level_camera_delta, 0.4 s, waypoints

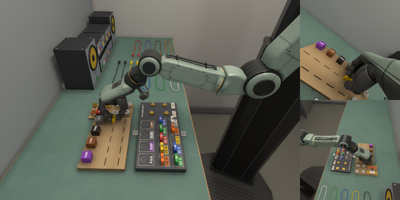R -130 483 485, -5 100 0, -100 -5 2, 15, tips 20 39 148, 30 73 150, 8 73 150, -13 49 80. Base. Camera 525, 1 63 77, 100 -2 0

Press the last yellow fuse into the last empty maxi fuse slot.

R500505500500500500497t500502500i500498500m500496500r500500500
